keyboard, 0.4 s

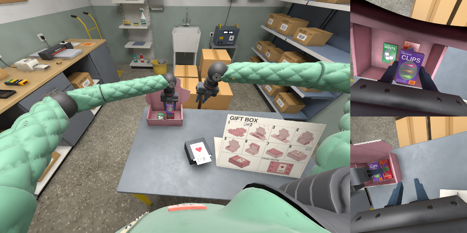R 152 468 557, -21 96 18, 98 21 1, 30. L -37 573 606, 0 100 0, 100 0 -1, 55. Base. Head -13 47. Camera 678, 0 74 67, 100 0 0

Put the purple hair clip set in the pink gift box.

L> f21 x3
